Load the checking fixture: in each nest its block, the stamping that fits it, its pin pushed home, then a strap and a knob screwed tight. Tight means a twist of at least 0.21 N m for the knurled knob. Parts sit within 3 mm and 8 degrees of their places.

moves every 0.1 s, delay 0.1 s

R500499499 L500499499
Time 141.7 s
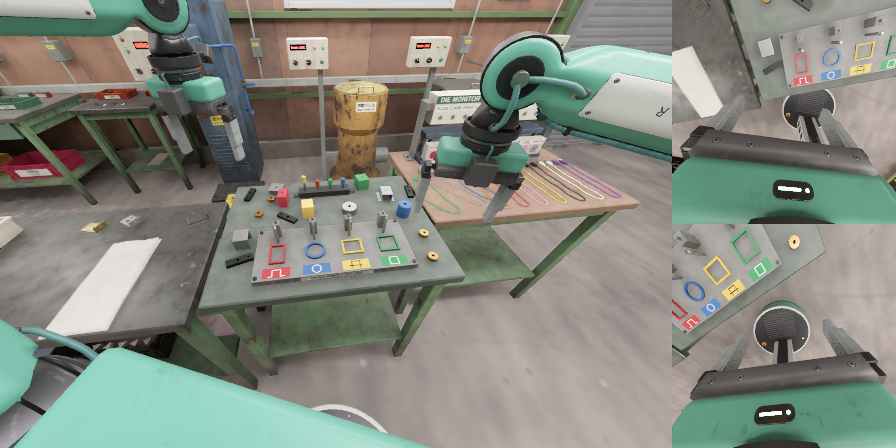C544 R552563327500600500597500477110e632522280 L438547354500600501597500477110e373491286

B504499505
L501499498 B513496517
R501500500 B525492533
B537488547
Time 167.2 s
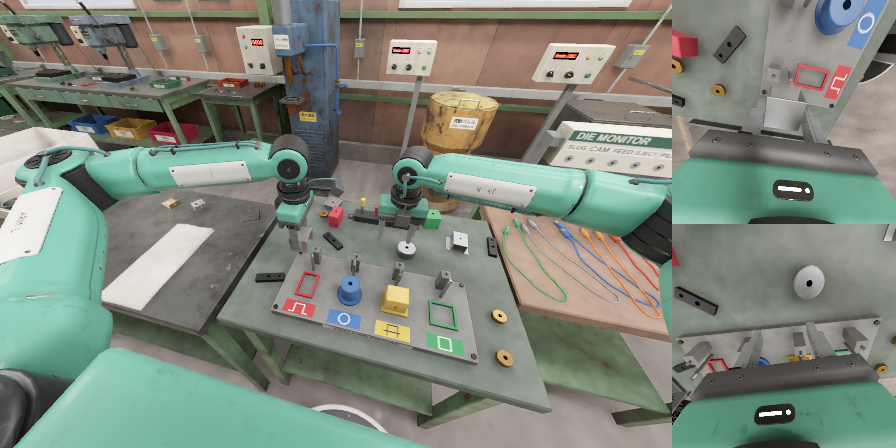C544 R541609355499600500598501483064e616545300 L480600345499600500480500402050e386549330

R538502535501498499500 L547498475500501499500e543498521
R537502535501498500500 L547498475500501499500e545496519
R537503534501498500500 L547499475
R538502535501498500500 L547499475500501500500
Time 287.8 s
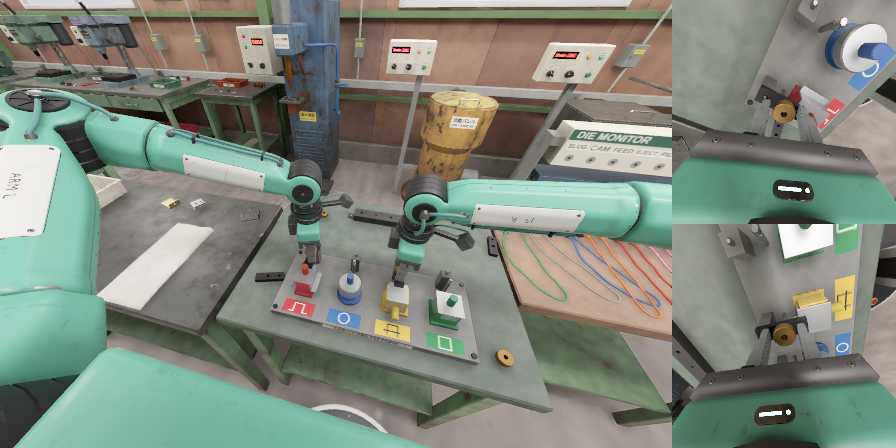C544 R539611329500600500490500400039e624541293 L483610343500600500530500405040e396527332

R500499499500447500500e500502501 L500499499500446500500e504495500
R500499499500446500500 L500499499500446500500
R500499499500446500500 L500499499500447500500
R500500499500447500500 L500499499500447500500e504494500
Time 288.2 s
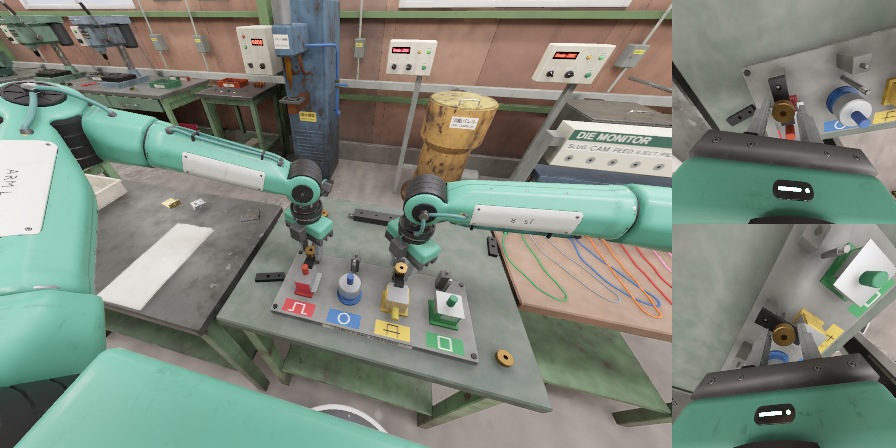C544 R539611329500600500566500425039e625543294 L483611343500600500590500456040e396525332

R500500499500447500500 L500499499500446500500
R500499499500446500500e499501501 L500499498500446500500
R500499499501446500500 L500499498500447500500
R500499499501447500500 L500499499500447500500e505492499
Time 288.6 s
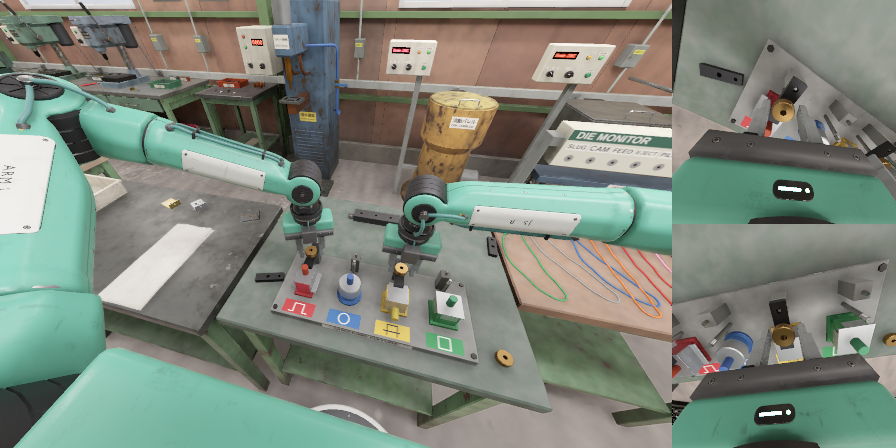C544 R539612329500600500599500486039e625544294 L483611343500600500597500526040e397523331

R500500499500447499500 L500500499500447500500
R501499499500446499500e499501501 L501499499500446501500
R500499499500451500500 L500499499500451501500
R500499499500460500500 L500499499500460500500
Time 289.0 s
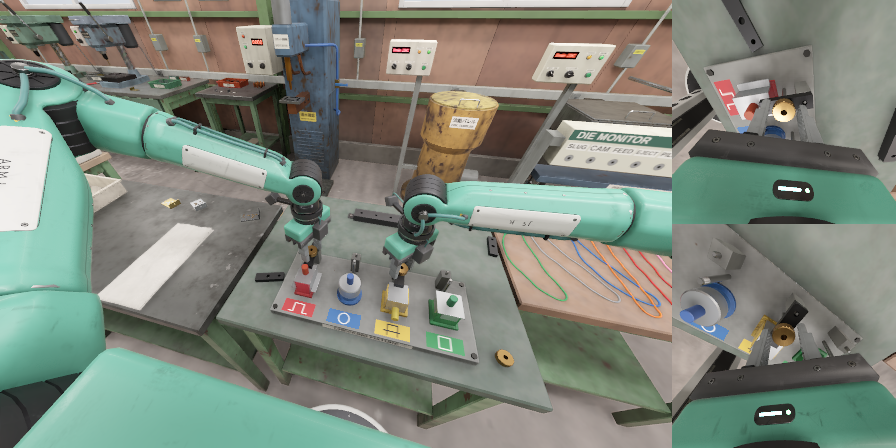C544 R539611329500600500574500567039e625545294 L483611343499600500541500591040e399519331

R500499499500474500500 L500499499500473500500
R500499499500488500500 L500499499501488500500e503497500
hold
hold
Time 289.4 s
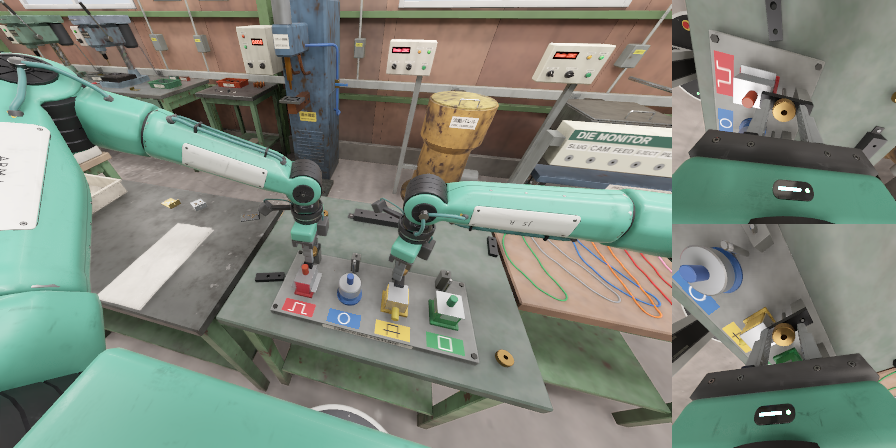C544 R539611329500600500555500583039e625545294 L483611343500600501518500598040e400518330

hold
R500499499500501500484 L500499499500500500484
hold
hold
L500499499
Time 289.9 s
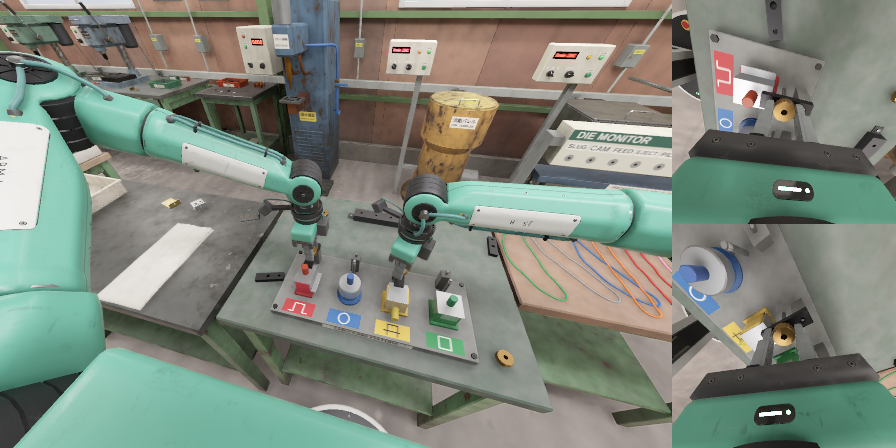C544 R539611329500600500556500583030e625545294 L483610343500600501518500598030e400518330

R500499499501506500500 L500499499500507500500
R500499499501518500492 L500499499500519500494
R500500499500531500500e499497501 L500499499500531500500e499505502
R500500499500541500500 L500499499500542500500
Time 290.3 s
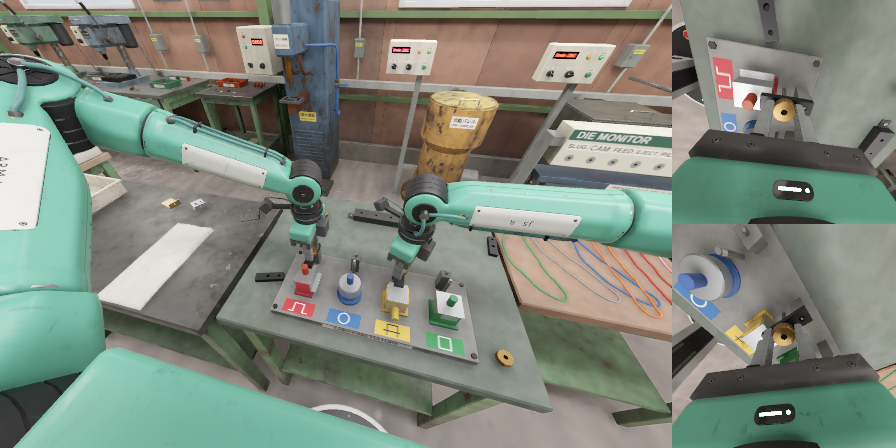C544 R539611329500600500570500571030e625544294 L483610343500600501537500593030e399519331

R500500499500546500500 L500499499500547500500e499507502
R500500499500548500500 L500499500500549500500
R500500499500549500500 L500499500500549500500e499507502
R500500499500549500500 L501499500499549500500
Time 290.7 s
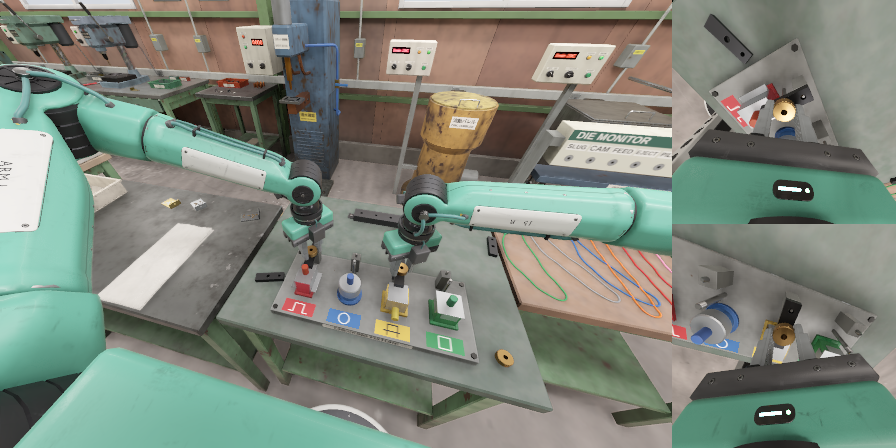C544 R539611329500600500598500518030e625544294 L483611343500600501584500555030e398521331

R500500499500548500500 L501499500499549500500e499507502
R500500499500548500500e500497500 L501499500500549500500
R500500499500549500500 L501499500500549500500
R500500499500549500500 L501499500500549499500e500507502
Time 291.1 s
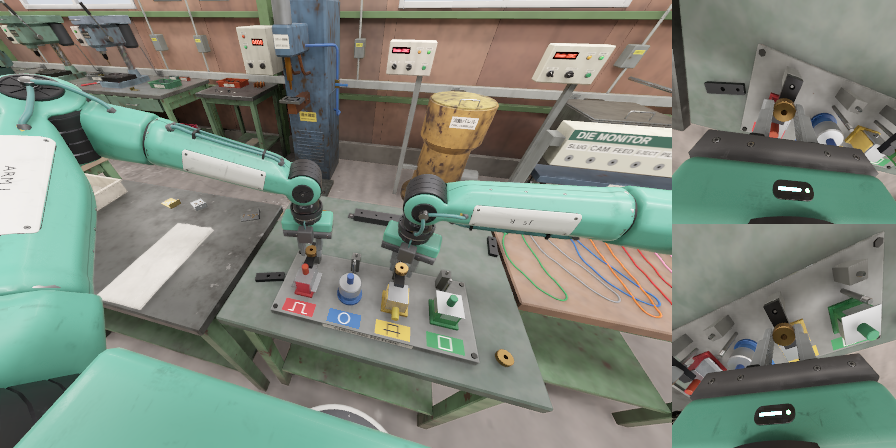C544 R539611329500600500580500440030e624543294 L483611343499600500597501474030e397525332

R500500499500548500500 L502499500500549499500
R501500499500548500500 L502499500500549499500
R501500499500544500500 L502499500500545499500e500505501
R501500499500536500500e500498500 L502499500500537499500
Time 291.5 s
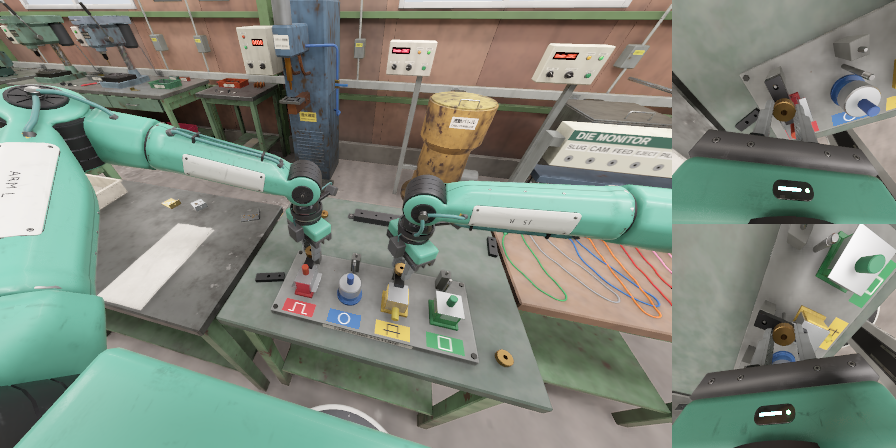C544 R539612329500600500528500404030e625543294 L483611343499600501561501421030e396527332

R501500499500529500500 L502499500500529499500
R501500499500523500500 L502499499500522500500
R501500499500521500500 L503499499499521500500
R501500499500525500500 L503499499499526499500
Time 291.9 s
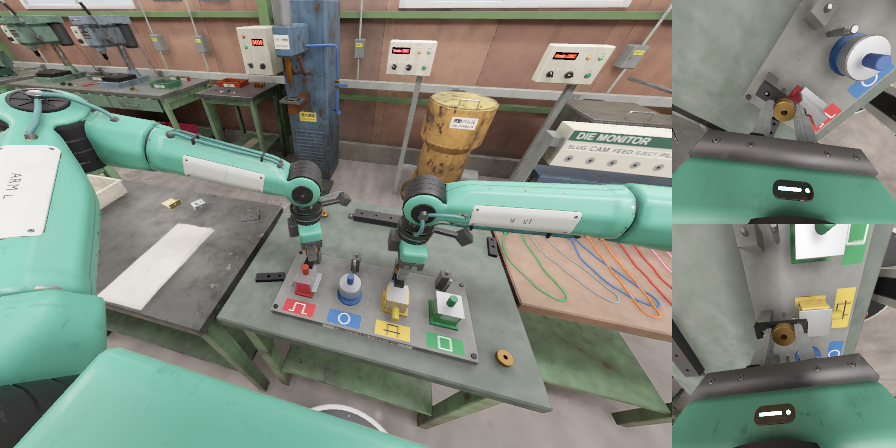C544 R539612329500600500478500402030e625542294 L483611343499600501516501401030e396528332

R501500499500526500500 L503499499500526499500e502503501
R500499499500522500500 L503499499500522499500
R501499499500515500500e500498500 L503499499500515499500
hold
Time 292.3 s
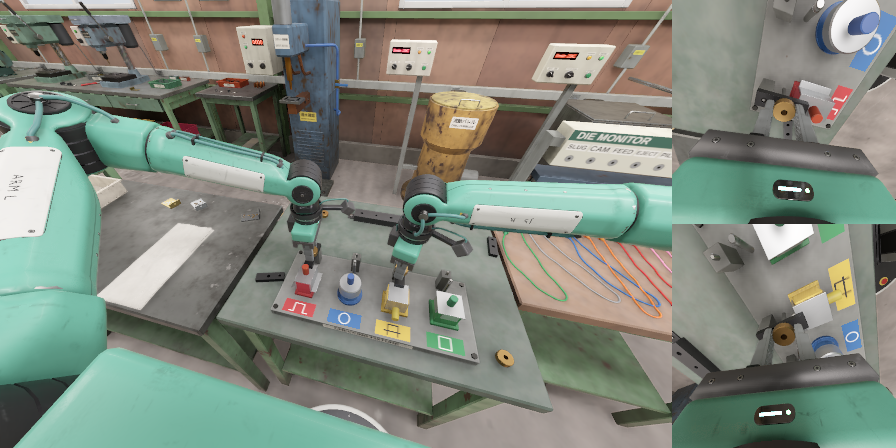C544 R539611329500600500448500414030e624542294 L483611343499600501483501401030e396529332

hold
hold
L503499499500500500500
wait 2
R501499498
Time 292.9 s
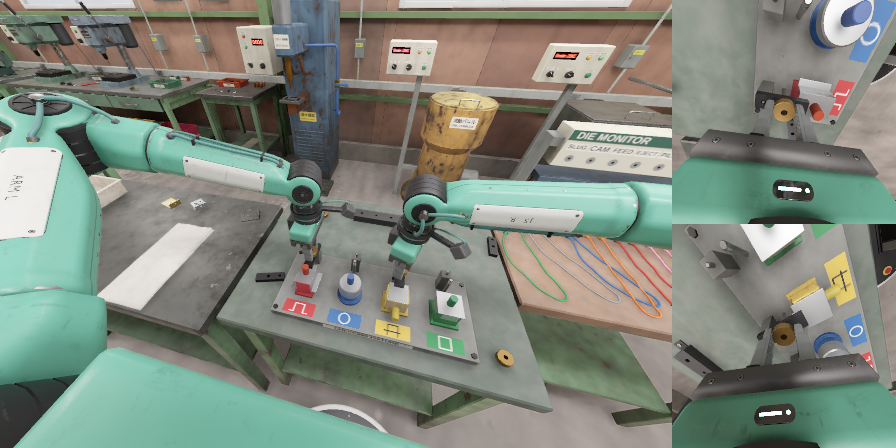C544 R539611329500600500444500417030e624541294 L483611343499600501477501403030e396529332

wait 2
R501499498500507500500 L503499499500506499500
R501499498500515500500 L503499499499514499500
R501499498501521500500 L503499499499520499500
R501499498501524500500 L503499499500523500500e502502502
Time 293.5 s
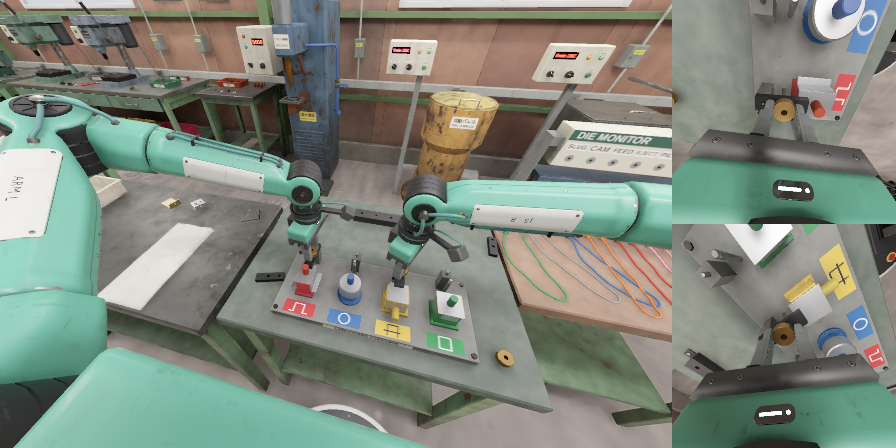C544 R539611329500600500429500430030e624541293 L483611343500600501459500409030e395530332

R501499498500522500500 L503499498500522500500
R501499498500517500500 L503499498500517500500
R501499498500510500500 L502499498500509500500
hold
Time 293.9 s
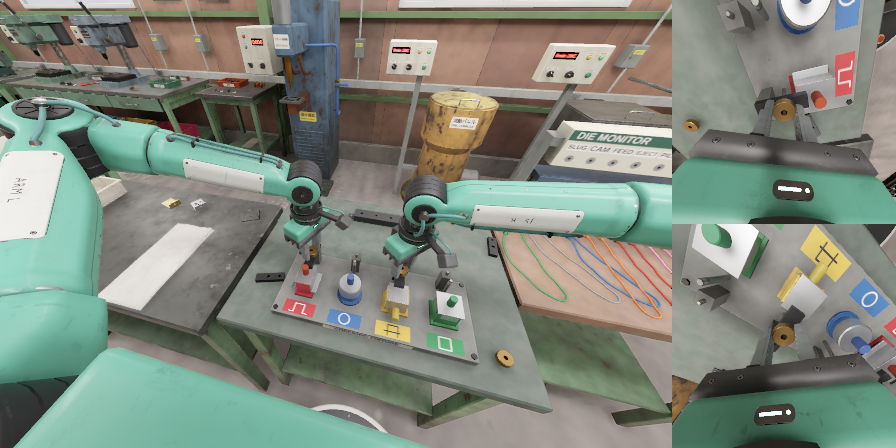C544 R539612329500600500413500450030e624541293 L483611343499600501438500422030e395531332

hold
L501499499500500500500
hold
hold
hold
L501499499500500500500
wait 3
R501499498500502500505 L501499499500502500506
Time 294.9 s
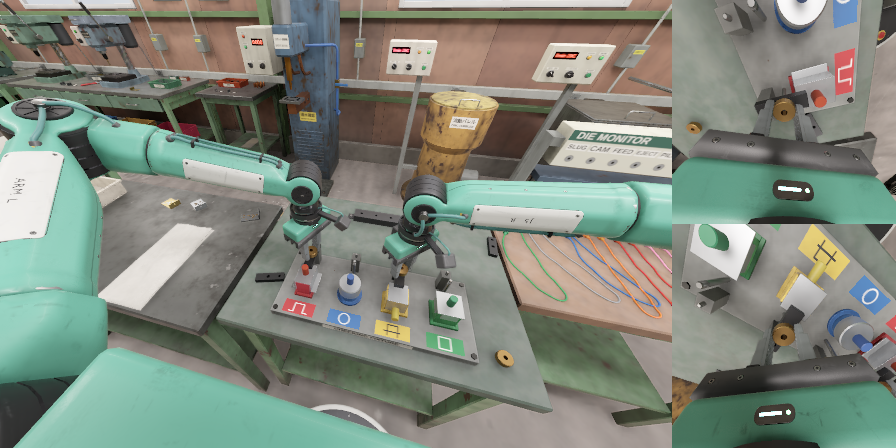C544 R539612329500600500413500450030e624541293 L483611343499600501437500422030e395531332

R501499498500513500500 L501499498500513500500
R501499498500527500500 L502499498499527500500
R501499498500541500500 L502499498499541500500e501504502
R501499498500550500500 L502499498500550500500
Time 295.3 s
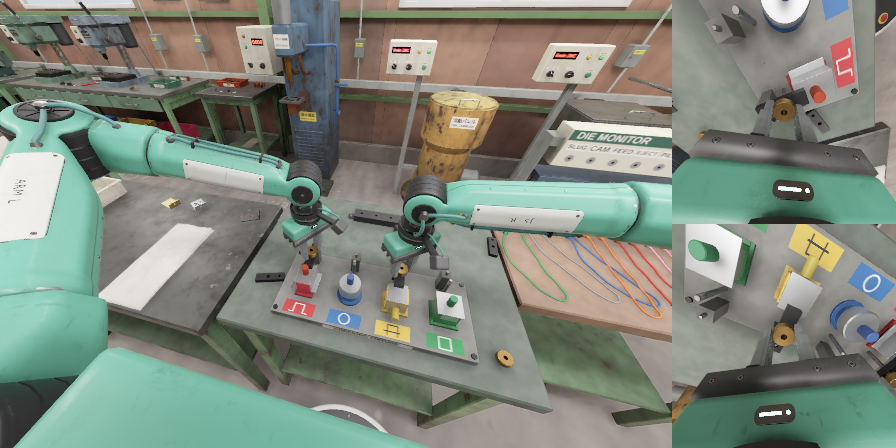C544 R539612329500600500403500477030e624540293 L483611343500600501418500443030e395532332

R501499498500554500500 L502499498500554500500e500503501
R501499498500555500500 L502499498499555500500
R501499498500555500500e499496500 L501499498499555500500e501505502
R501499499500493500500 L501499499500493500500
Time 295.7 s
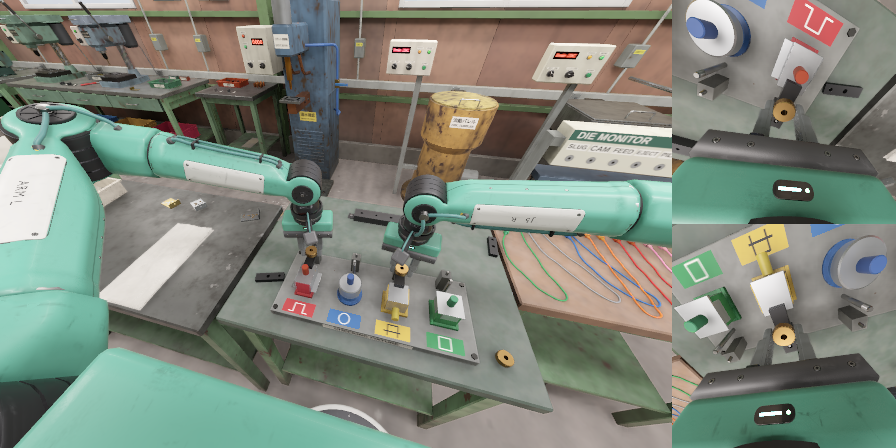C544 R539611329500600500411500545031e624540293 L483611343499600501401499510030e394533332

hold
hold
hold
hold
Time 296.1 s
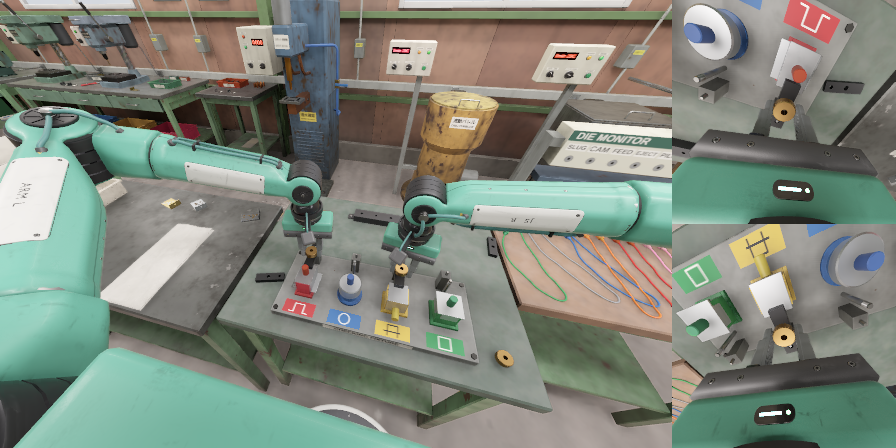C544 R539612329500600500408500540030e624540293 L483611344500600500400500505031e394534333

R501499499500506500504 L501499498500501500504
R501499499500513500500 L501499498500504500500
R501499499500516500500 L501499498500506500500
R501499499500515500500 L501499499500506500500
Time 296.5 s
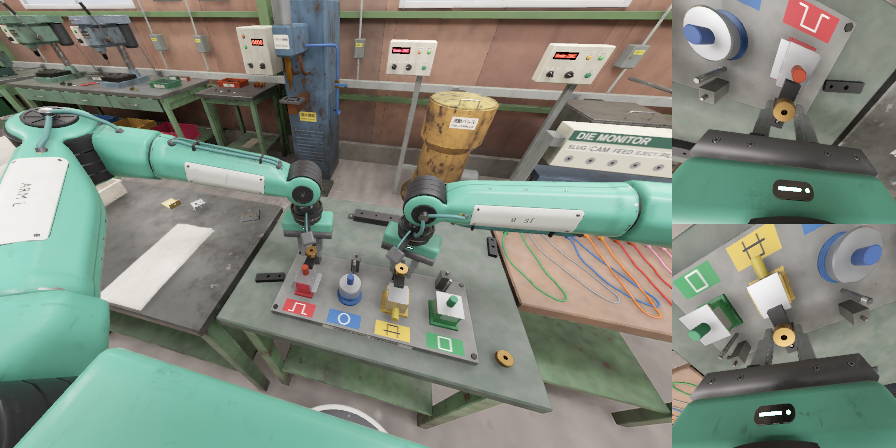C544 R539612329500600500414500550030e624540293 L483611343500600500400500508030e394534333

R501499499500510500500
hold
L501499499501502500500
hold
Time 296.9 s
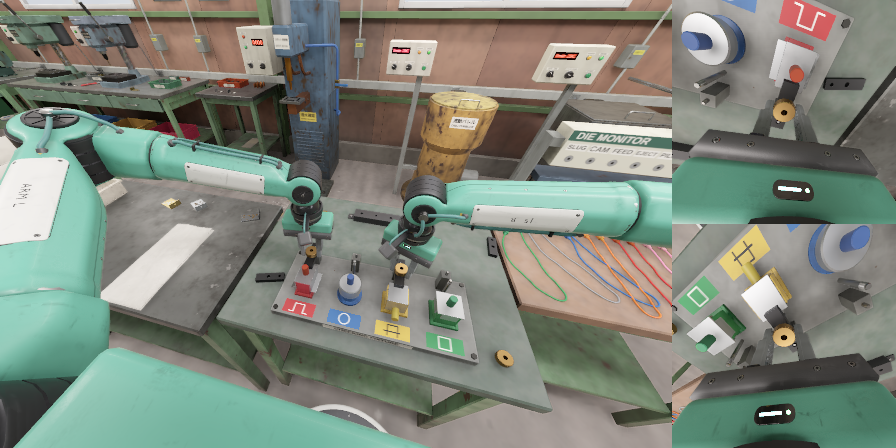C544 R539612329500600500420500560030e624540294 L483611343500600500401500512030e394534333

hold
R501499499501505500492
R501499499501511500500
R501499499500513500500
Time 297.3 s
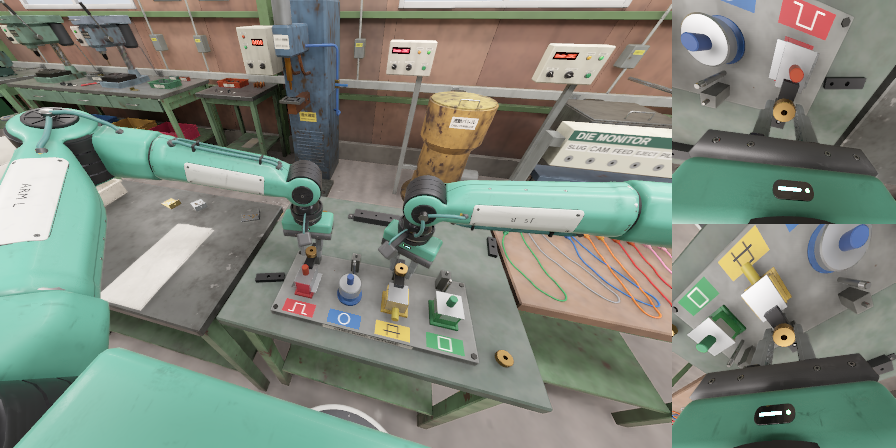C544 R539612329500600501422500563030e624540293 L483611343500600501401500513030e394534333

R501499499500512500500
R501499499500508500500
hold
hold
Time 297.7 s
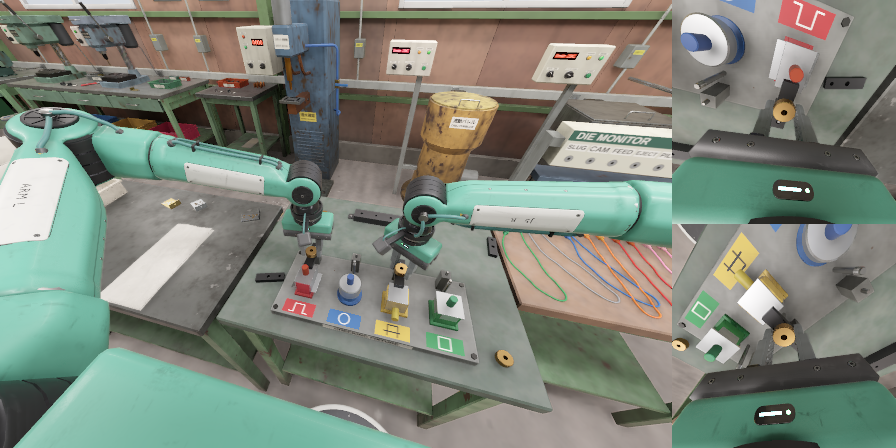C544 R539612329500600501431500572029e624540293 L483611343500600501401500513030e394534333

R501499499500502500510 L501499499500500500510
hold
R501499499500501500500
hold
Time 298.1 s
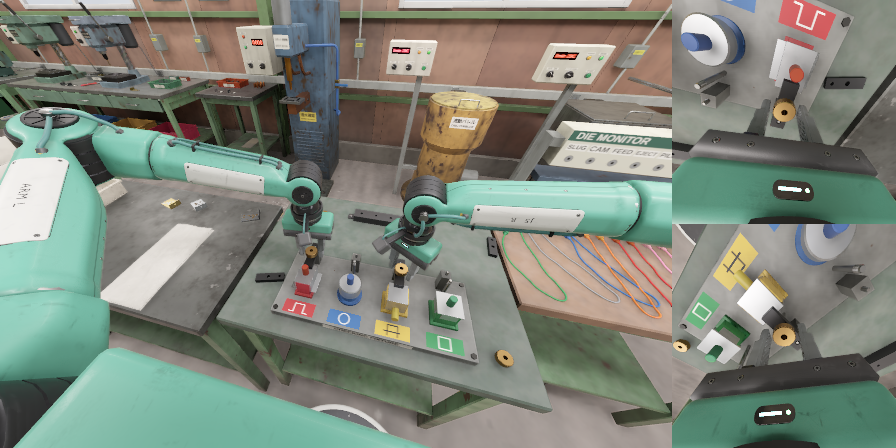C544 R539612329500600500432500573039e624540293 L483611343500600501401500513040e394534333

R500498499 L499498499
R500490499 L499493499e502495499
R502481500 L500486498e501491498
R511480503500498500500 L500475498e499488496
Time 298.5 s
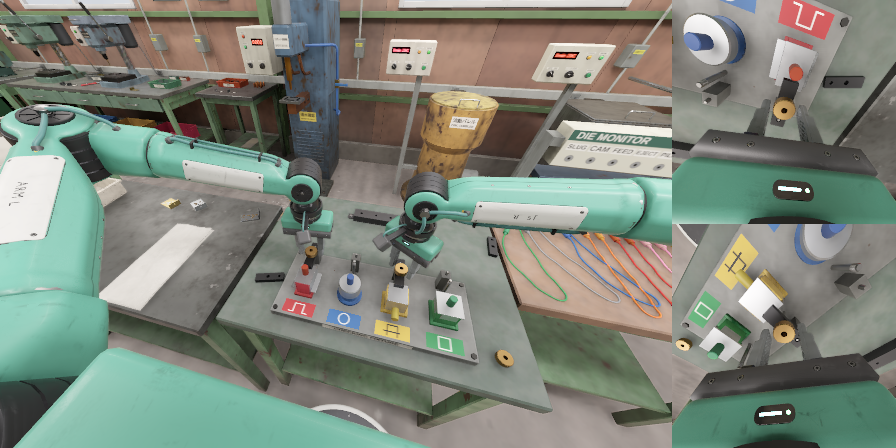C544 R539609329500600501432500574039e624539293 L483609343500600501401500513040e394533332

R522485508500497500500 L500466499
R534497514500495500500 L500466499500498500500
R544508518500494500500 L498471499500495501500
R549513520500494500500e522510480 L495480499500492500500
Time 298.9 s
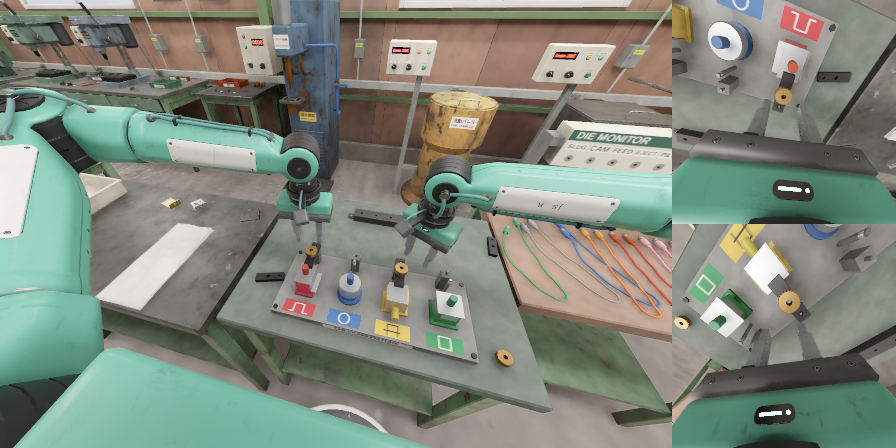C544 R553606335500600500427500569039e632539286 L483594343499600501400499509040e392526330

R549513520500493500500e518508482 L494488498500490500500
R547513520500493500500 L491497497500487500500
R547513521501493500500 L490505497500484500500
R548513521501494500500 L489510498500482500500e493501496
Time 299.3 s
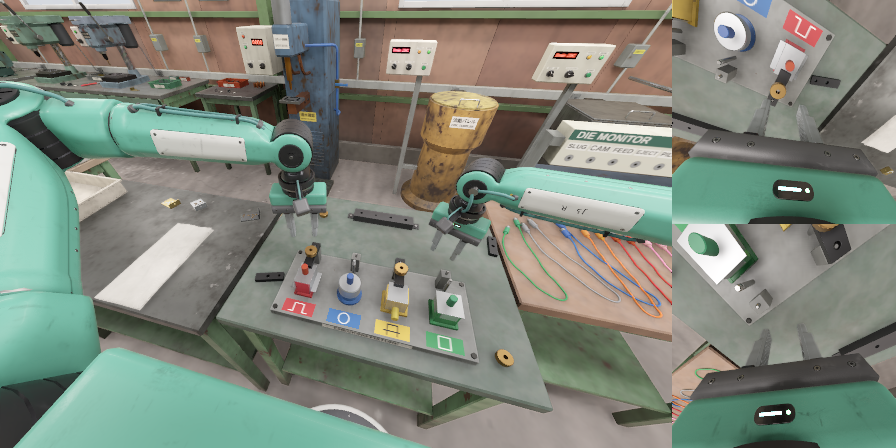C544 R572611343500600500421500562039e638541280 L480592343500600501400500493040e389525328

R548513520500494499500 L489512498500482500500
R548513520500493499500 L489513497500482500500
R547513520501493500500 L488514497500482500500
R547512520501493500500 L488513498500482500500
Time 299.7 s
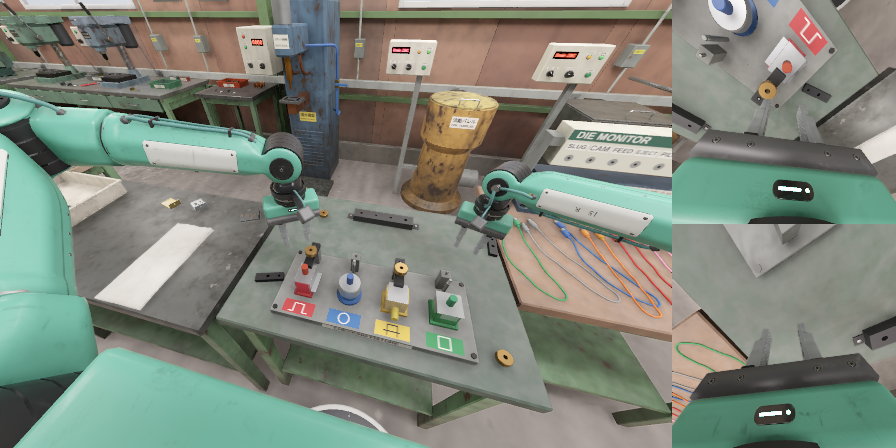C544 R593617353500600500415500553039e642546275 L475598342500600501406500466040e385526326

R547512520501493500500 L489513497500482500500
R546512520501494500500e498508504 L489513497500482500500
R544511519500494499500e495505507 L489513498500482500500
R537510516500495499500 L488513497500481500500
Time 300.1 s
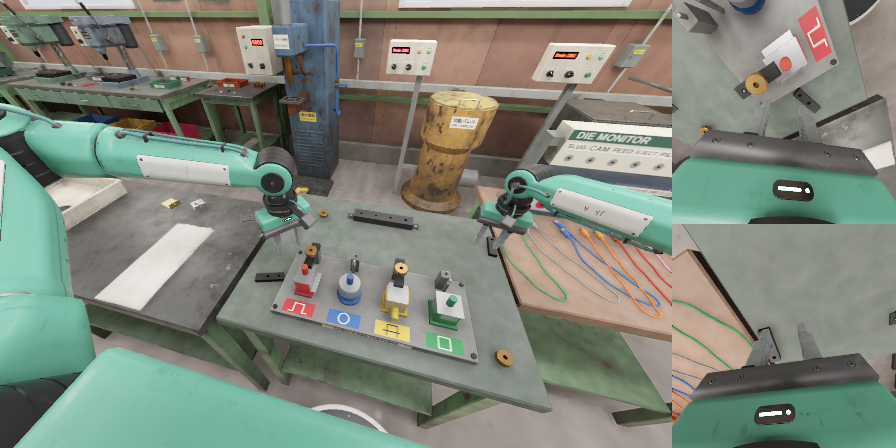C544 R616624363500600500410500543039e643550275 L469605341500600500421500439040e380531323

R529508513501496500500 L488513497500481500500e493505496
R519504508501497500500 L488513497500482500500e494503496
R512502504 L488513498500482500500
R505500502 L489513497500482500500
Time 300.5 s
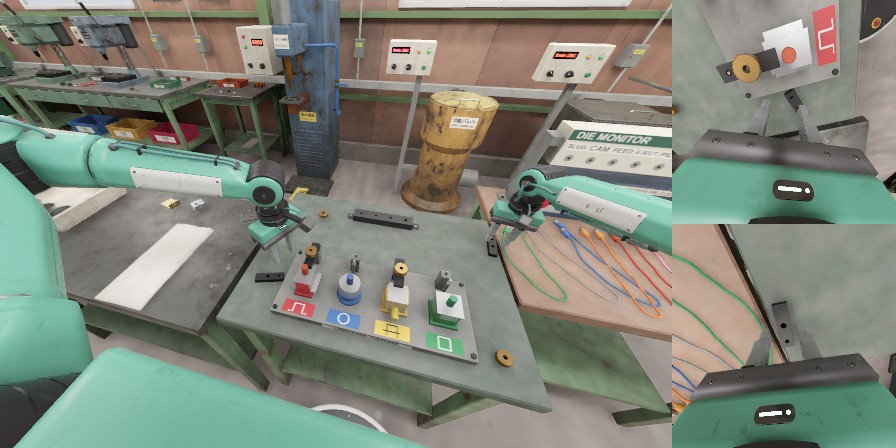C544 R626627367499600500408500539039e641553276 L464611341500600500442500419040e376533321

L489513497500482500500
R499499499 L488513497500482500500
L488513498500482500500
L489513498500482500500
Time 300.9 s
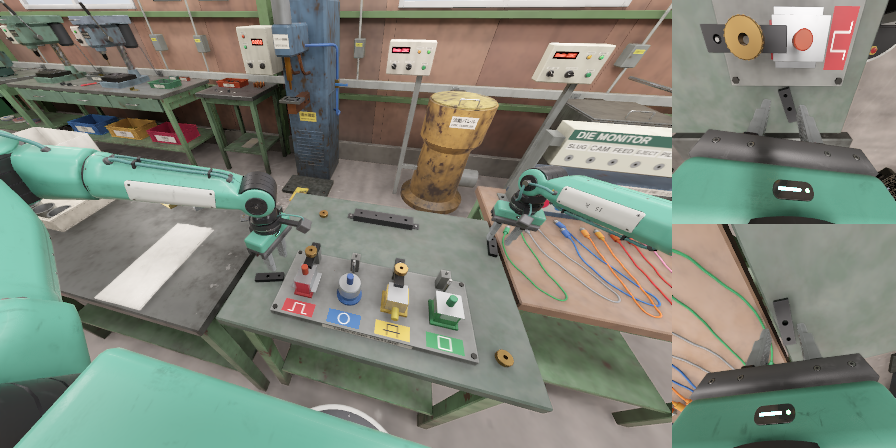C544 R626627368500600500408500539039e641553277 L460616340500600500463500407040e373536319

L489513498500482500500
L489513498501482500500e496504496
L489512497501483500500
L491510497500486500500
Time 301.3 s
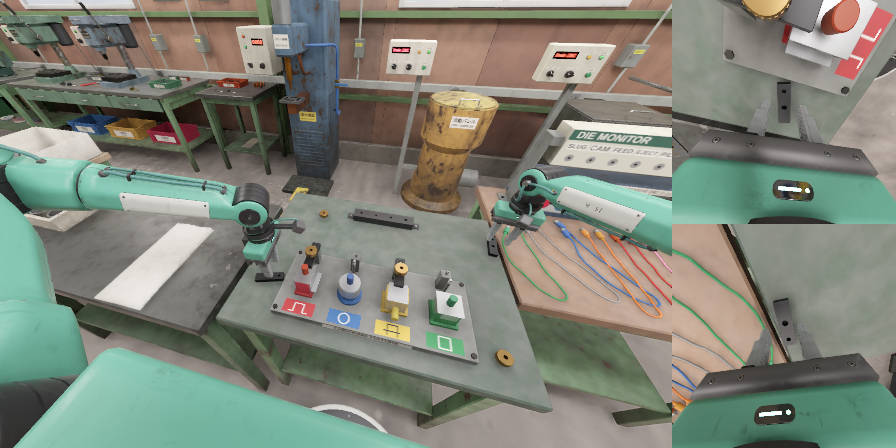C544 R626627367500600500408500540039e642553277 L455623339500600501490501401040e370539316

L493508498500489500500
L495505499500492500500
L497502499500495500500
L499501499
